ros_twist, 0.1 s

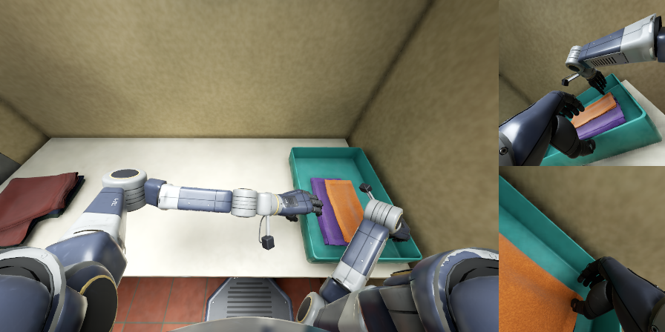R 306 -467 72, 0 -6 -100, 10 -99 6, 32, tips 15 23 125, 21 70 126, 4 70 125, -12 71 121, -28 73 109. L 321 -185 161, 8 -47 -88, -13 87 -48, 58, tips 15 -10 124, 21 -83 125, 4 -83 125, -13 -84 122, -28 -85 109. Base. Head 0 52. Camera 108 -1 694, 62 0 -79, 0 -100 0

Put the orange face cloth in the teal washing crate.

right_twist: {linear: {x: 0.024, y: 0.032, z: 0.106}, angular: {x: -0.01, y: 0.00, z: 0.06}}
right_gripper: {position: 0.033}
right_thumb: {thumb_x: 0.000, thumb_y: 0.000, thumb_z: 0.000}
right_index: {index_x: 0.000, index_y: 0.000, index_z: 0.000}
right_middle: {middle_x: 0.000, middle_y: 0.000, middle_z: 0.000}
right_ring: {ring_x: 0.000, ring_y: 0.000, ring_z: 0.000}
right_little: {little_x: 0.000, little_y: 0.000, little_z: 0.000}
left_twist: {linear: {x: 0.000, y: 0.000, z: 0.000}, angular: {x: 0.00, y: 0.00, z: 0.00}}
left_gripper: {position: 0.058}
left_thumb: {thumb_x: 0.000, thumb_y: 0.000, thumb_z: 0.000}
left_index: {index_x: 0.000, index_y: 0.000, index_z: 0.000}
left_middle: {middle_x: 0.000, middle_y: 0.000, middle_z: 0.000}
left_ring: {ring_x: 0.000, ring_y: 0.000, ring_z: 0.000}
left_little: {little_x: 0.000, little_y: 0.000, little_z: 0.000}
cmd_vel: {linear: {x: 0.000, y: 0.000}, angular: {z: 0.00}}
head: {pan: 0.00, tilt: 0.00}
